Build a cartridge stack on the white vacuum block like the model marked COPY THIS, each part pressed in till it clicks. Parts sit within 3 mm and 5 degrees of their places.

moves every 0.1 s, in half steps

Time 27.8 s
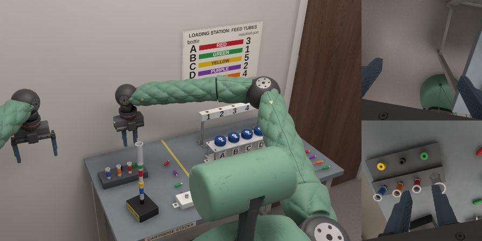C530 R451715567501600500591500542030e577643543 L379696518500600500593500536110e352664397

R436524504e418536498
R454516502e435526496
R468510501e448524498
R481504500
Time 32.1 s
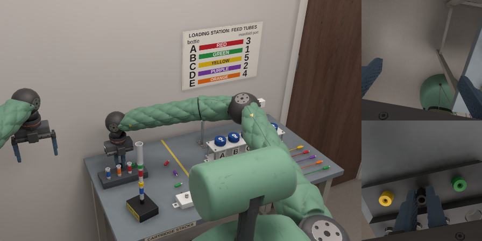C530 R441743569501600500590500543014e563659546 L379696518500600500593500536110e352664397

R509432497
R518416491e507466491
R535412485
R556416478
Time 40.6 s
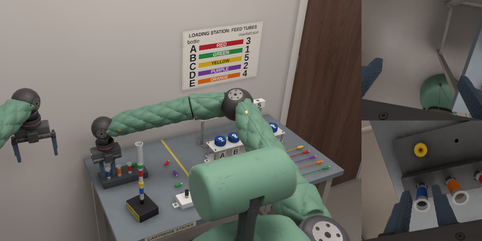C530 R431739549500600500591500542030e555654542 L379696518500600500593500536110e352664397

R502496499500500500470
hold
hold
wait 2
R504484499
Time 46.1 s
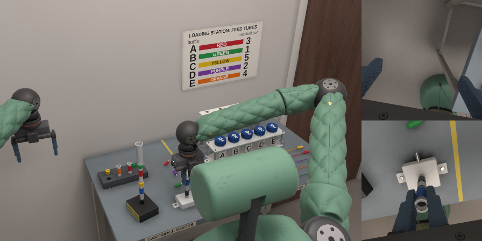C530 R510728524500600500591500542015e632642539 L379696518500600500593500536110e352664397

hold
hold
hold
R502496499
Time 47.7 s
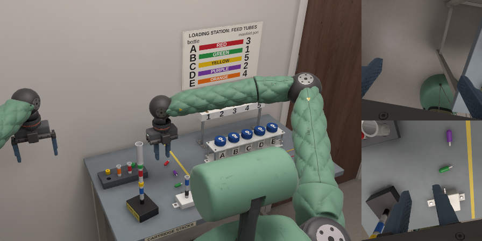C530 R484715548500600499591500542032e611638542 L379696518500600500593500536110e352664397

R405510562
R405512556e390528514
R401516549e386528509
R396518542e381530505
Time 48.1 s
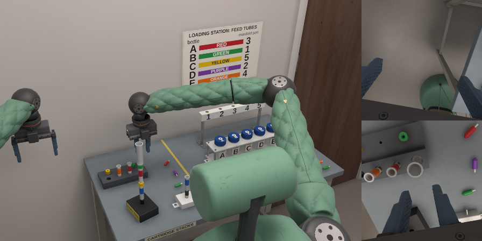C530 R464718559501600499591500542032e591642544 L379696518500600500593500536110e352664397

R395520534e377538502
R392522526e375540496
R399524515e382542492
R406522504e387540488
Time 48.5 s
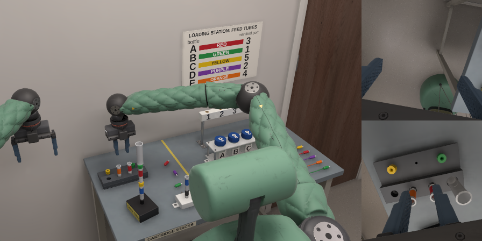C530 R442723565501600499591500542032e569648544 L379696518500600500593500536110e352664397

R422520496
R435516492
R454512491
R469506492
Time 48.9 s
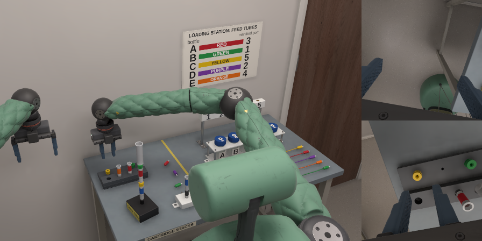C530 R429727564500600500591500542032e555652541 L379696518500600500593500536110e352664397

R485500495
hold
hold
hold
R501510497
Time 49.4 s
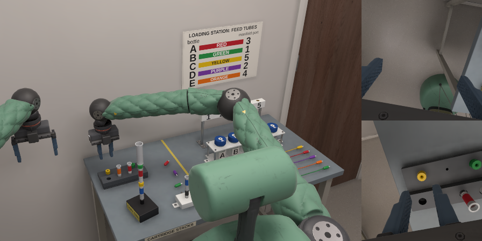C530 R428727563500600500591500542032e552653541 L379696518500600500593500536110e352664397

R501526497
R503542497
R504546499
R504550499e480536503
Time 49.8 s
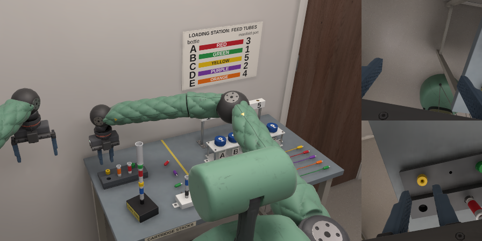C530 R428735563500600500591500542032e552657542 L379696518500600500593500536110e352664397

R504550499e479534501
R503546497
R504536499
R502526499
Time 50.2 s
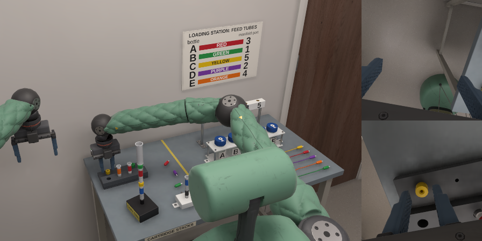C530 R428745563500600500591500543032e551661543 L379696518500600500593500536110e352664397

R502516499
R502506499
hold
hold
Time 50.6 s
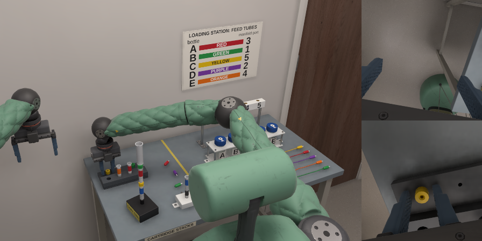C530 R428747563500600500591500542032e551662543 L379696518500600500593500536110e352664397

hold
R502496499500500500468
hold
hold
R504498499
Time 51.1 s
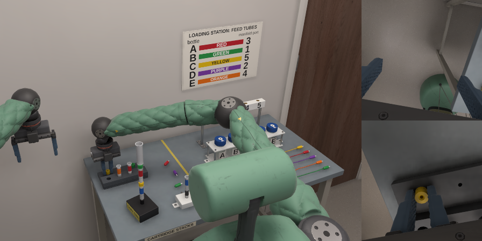C530 R428747563500600500591500542018e551662543 L379696518500600500593500536110e352664397

R504490499
R504476499
R504458499
R508442499
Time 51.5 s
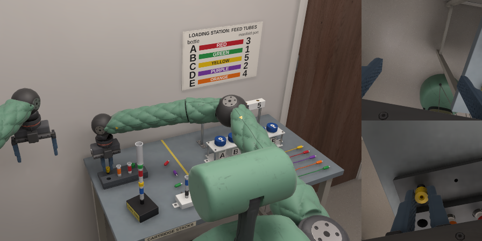C530 R428742563500600500591500542018e551660543 L379696518500600500593500536110e352664397

R523428498
R542416498e527462499
R562416495
R580422492
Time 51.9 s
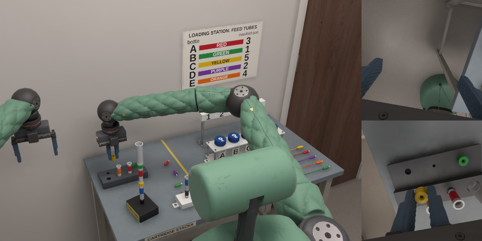C530 R437726562500600500591500542018e560651543 L379696518500600500593500536110e352664397

R596436489
R606446487
R610458481e592478507
R613464476e597478503
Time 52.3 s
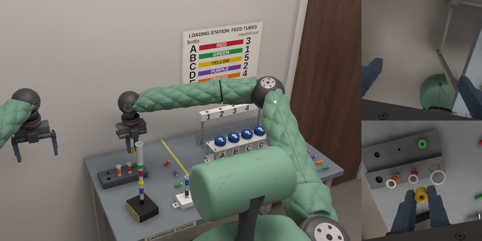C530 R459716559500600500591500542018e581643544 L379696518500600500593500536110e352664397

R611472471e594484500
R611476466e597490499
R611482460e594494496
R609486454e593494492
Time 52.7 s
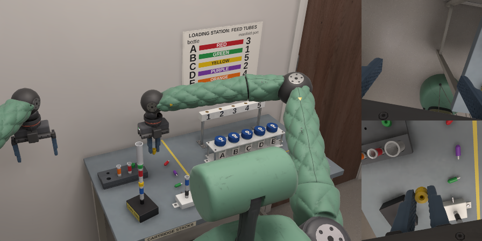C530 R481712551500600501591500542018e604638542 L379696518500600500593500536110e352664397

R605490445e590498491
R599490439e583500489
R594494430e578500487
R584496427e567500484
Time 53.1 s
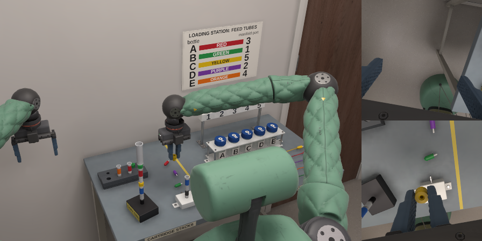C530 R500711539500600501591500543018e623636539 L379696518500600500593500536110e352664397

R568498429e551502488
R551498437e535502491
R535498449e519500495
R522498460
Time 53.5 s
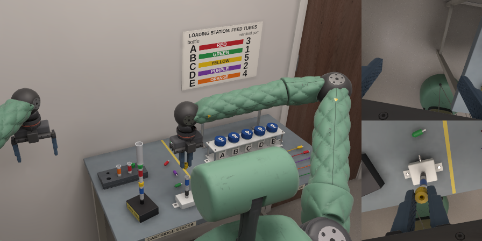C530 R509711527500600500591500542018e633635535 L379696518500600500593500536110e352664397

R514498474
R509498488
hold
hold
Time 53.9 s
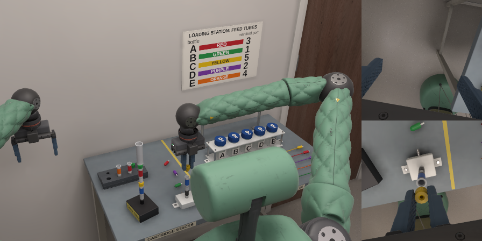C530 R510711525500600500591500542018e634635535 L379696518500600500593500536110e352664397

hold
R503512497
R503524497
R501530497
R502524499
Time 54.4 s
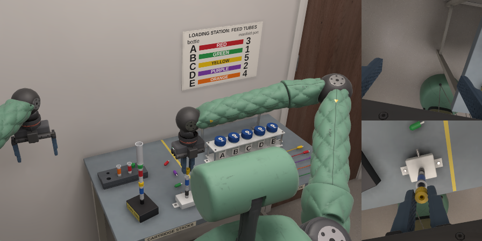C530 R510715524500600500591500542018e634637536 L379696518500600500593500536110e352664397

R502522499e488512509
R504520499e490510508
R503520497e488512509
R504522499e489516510
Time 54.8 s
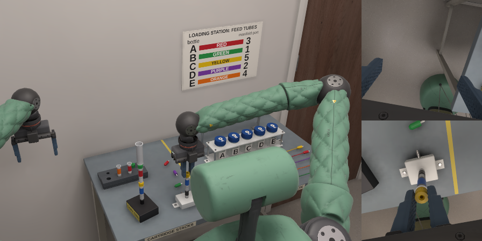C530 R510719524500600500591500542018e633638537 L379695518500600500593500536110e352664397

R502524499
R502520499
R502522499
R504520501
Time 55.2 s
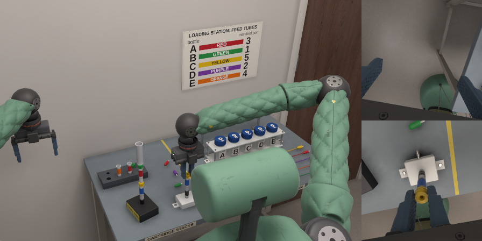C530 R510720524500600501591500542018e633638537 L379696518500600500593500536110e352664397

R504508501
R504496499
R504494499
hold
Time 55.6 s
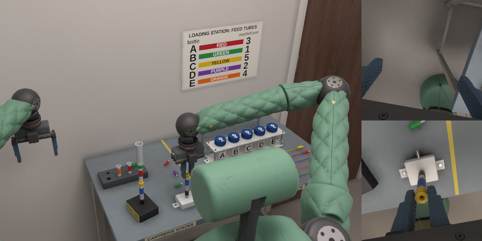C530 R510720524500600500591500543018e633639537 L379696519500600500593500536110e352664397

hold
hold
R502494499500500500512
hold
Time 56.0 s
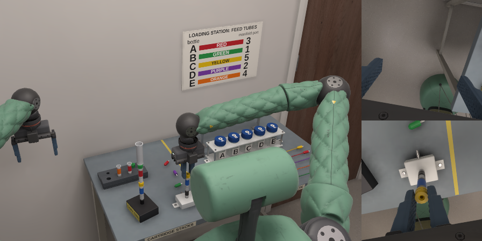C530 R510720524500600500591500542018e633639537 L379696518500600500593500536110e352664397

hold
hold
R502496499
R502482499
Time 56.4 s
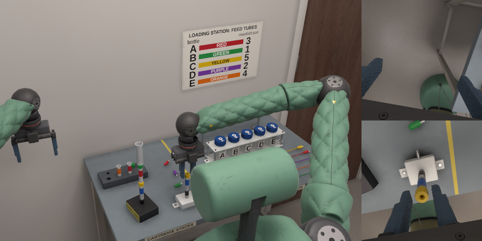C530 R510719524500600500591500542030e633639537 L379696518500600500593500536110e352664397

R500470500e495490498
R491466510
R477472523
R459486538
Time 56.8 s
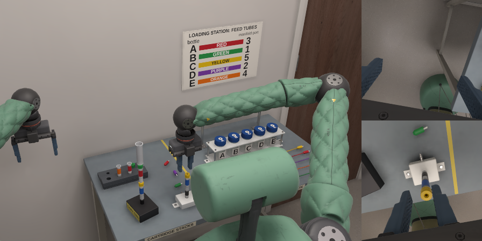C530 R507713528500600500591500542030e632636536 L379696518500600500593500536110e352664397

R443498553e435508521
R427510563e419510523
R419516565e413516525
R413520566e403524527
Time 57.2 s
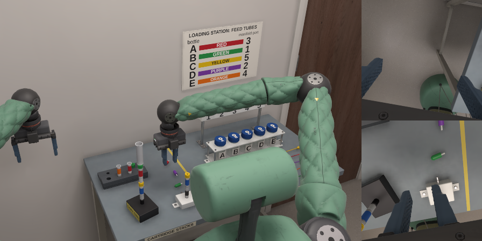C530 R491716541500600499591500542030e618637540 L379696518500600500593500536110e352664397

R408518563e396526525
R406520557e393530522
R403520554e389530517
R402518546
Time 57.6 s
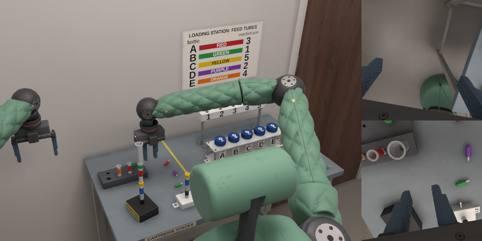C530 R472720553501600499591500542030e599641544 L379696518500600500593500536110e352664397

R407512536
R420508525
R431504516
R452502509
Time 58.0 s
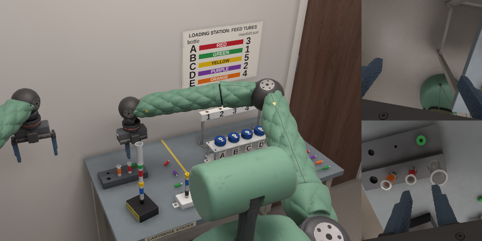C530 R455723558501600499591500542030e581646545 L379696518500600500593500536110e352664397

R467498503
R485496501e468508499
hold
hold
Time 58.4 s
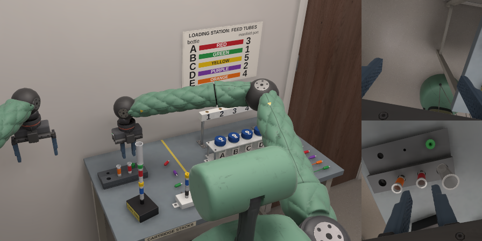C530 R452723559500600500591500542030e577645544 L379696518500600500593500536110e352663397

hold
R502512499
R501528497
R501544497
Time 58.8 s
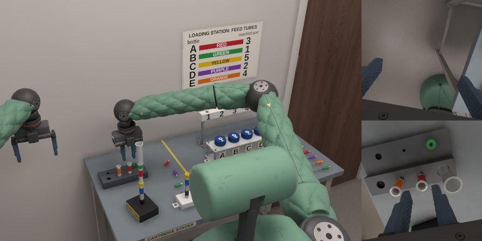C530 R452727559500600500591500543030e576647545 L379696518500600500593500536110e352664397

R502550499
R502548499
R504540499e481528505
R504530499
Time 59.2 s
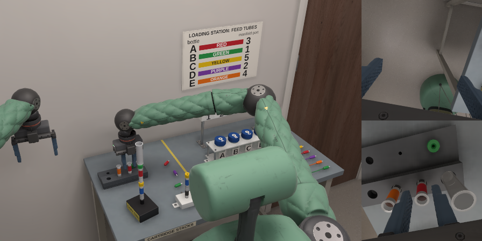C530 R452737559500600500591500543030e575652546 L379696518500600500593500536110e352664397

R502520499
R502510499
hold
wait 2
R502496499500500500470
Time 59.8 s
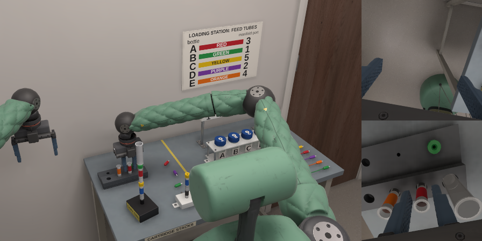C530 R452739559500600500591500542030e575653547 L379696518500600500593500536110e352664397

hold
hold
hold
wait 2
R503490497
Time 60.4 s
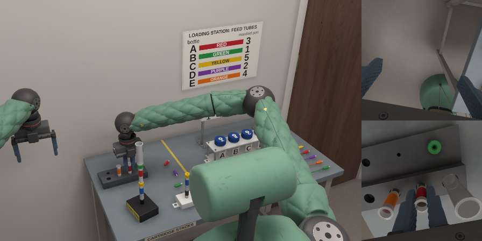C530 R452739559500600500591500542015e575653547 L379696518500600500593500536110e352664397

R503478497
R504460499
R502444499
R504428499
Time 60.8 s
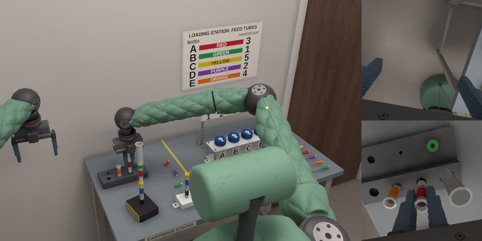C530 R452732559500600500591500542015e576650546 L379696518500600500593500536110e352664397

R508414497e498470490
R519402495e510460488
R538400488e528460488
R561408480e548466491
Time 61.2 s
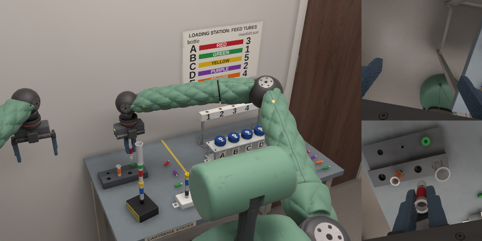C530 R455714558500600500591500542015e581641543 L379696518500600500593500536110e352664397

R578422474e565468491
R590442467
R599458462
R601470457
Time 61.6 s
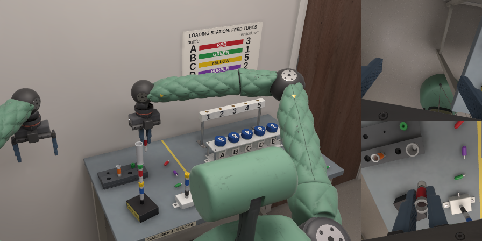C530 R472702552500600500591500543015e599634541 L379696518500600500593500536110e352664397

R604480452e588492491
R602488446e585494488
R598492441e583500487
R593496439e578504487
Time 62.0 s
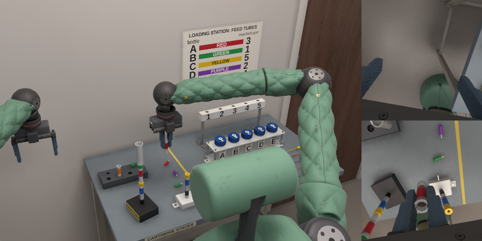C530 R493699541500600500590500543015e619632537 L379696518500600500593500536110e352664397

R583498440e566506489
R571500442e553504489
R556500448
R539500456
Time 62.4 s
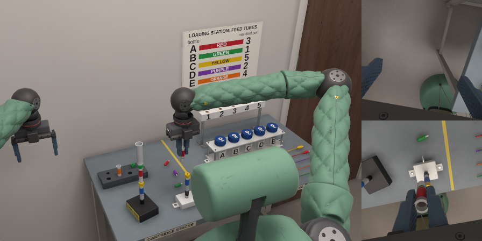C530 R507699529500600500591500543015e633631533 L379696518500600500593500536110e352664397

R526498465
R517498477
hold
hold
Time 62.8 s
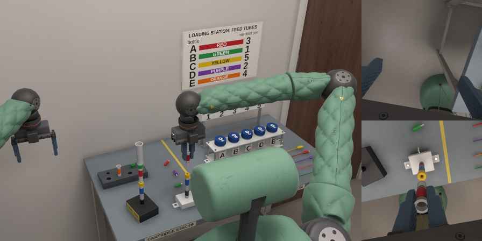C530 R510699524500600500591500542015e636632533 L379696518500600500593500536110e352664397

hold
R502512499
R502526499e489512510
R502530499e489512510
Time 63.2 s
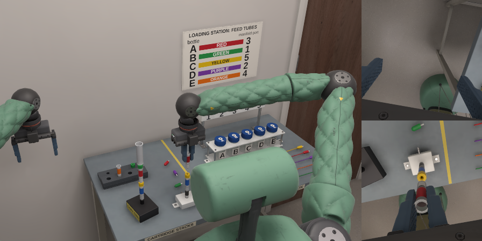C530 R510702524500600500591500542015e635632533 L379696518500600500593500536110e352664397

R502524499
R504522499
R504520499
R504518499
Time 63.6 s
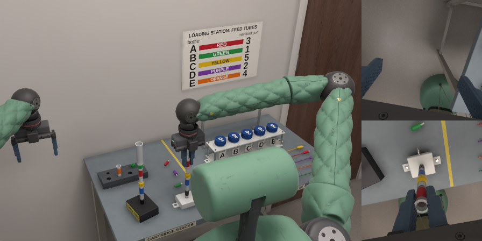C530 R510707524500600500591500542015e635634534 L379696518500600500593500536110e352664397

R502522499
R502524499
R503524501
hold
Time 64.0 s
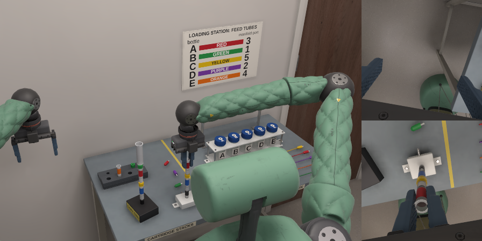C530 R510708524500600500591500543015e635635535 L379696518500600500593500536110e352664397

hold
R502508499
R502496499e494496500
R504492499e494496500
L503494497
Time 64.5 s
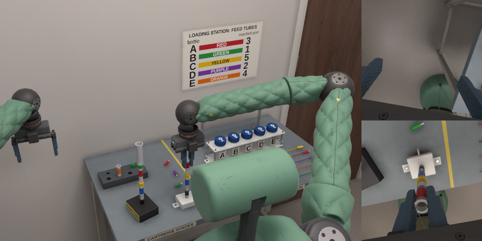C530 R510708525500600499591500542015e635634534 L379696519500600500593500536110e352664397

hold
hold
hold
R502492499500500500517
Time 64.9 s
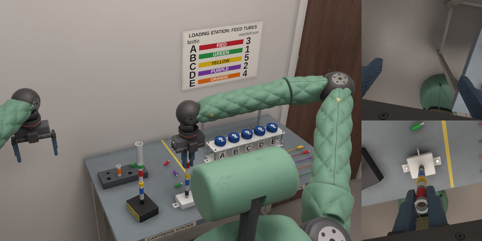C530 R510708524500600500591500543015e635634534 L379696518500600500593500536110e352664397

hold
hold
hold
R502498499
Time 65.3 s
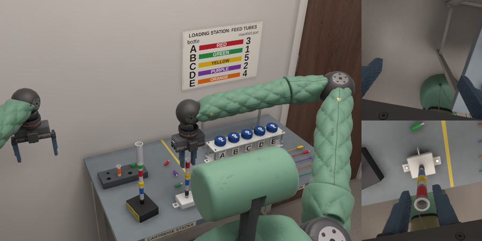C530 R510707524500600500591500542032e635634534 L379696518500600500593500536110e352664397

R502486499
R502470499
R502452499
R498446501
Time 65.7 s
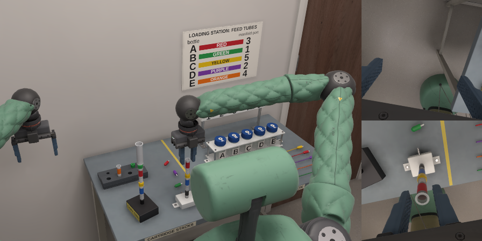C530 R510702525500600500591500542032e635633533 L379696518500600500593500536110e352664397

R485454512e478486499
R469472526e462490505
R452494543e444500516
R441512553e432512525
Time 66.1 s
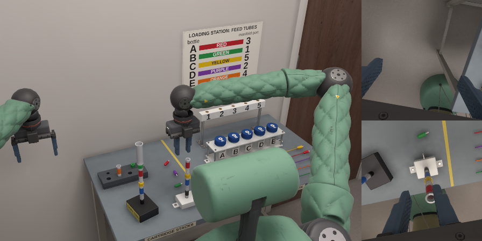C530 R504696530500600500590500543032e630630533 L379696518500600500593500536110e352664397

R431524561e422520531
R424532566e414524531
R423538568
R423542568
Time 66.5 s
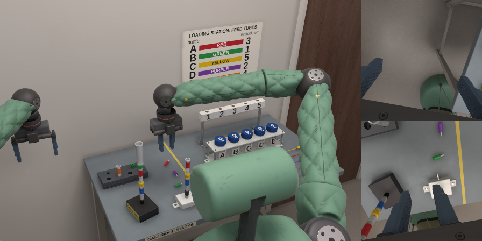C530 R489703543501600499591500543032e614633539 L379696518500600500593500536110e352664397

R424544566e408538527
R423546568e406538523
R424544566e408540521
R424544566e407546519
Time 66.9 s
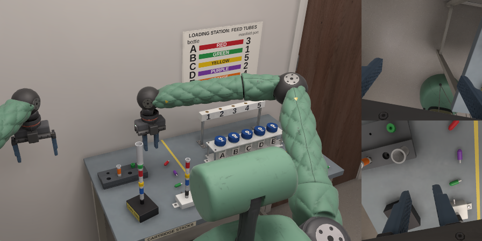C530 R473712557501600499591500542032e598640543 L379696518500600500593500536110e352664397

R427542563e407546514
R436538557
R446528550
R456522542
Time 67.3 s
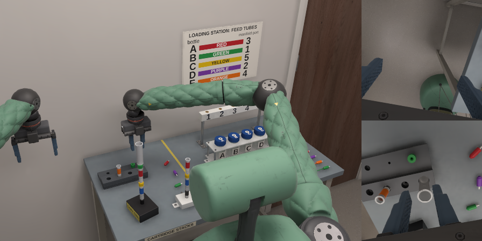C530 R459721570501600499591500543032e582647545 L379696518500600500593500536110e352664397

R469512531
R478508521
R489500510
hold
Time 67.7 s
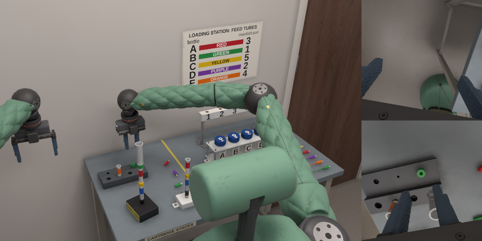C530 R453723575501600499591500542032e576650546 L379696518500600500593500536110e352664397

hold
R504496499
R504498499
R502512499
R502528499
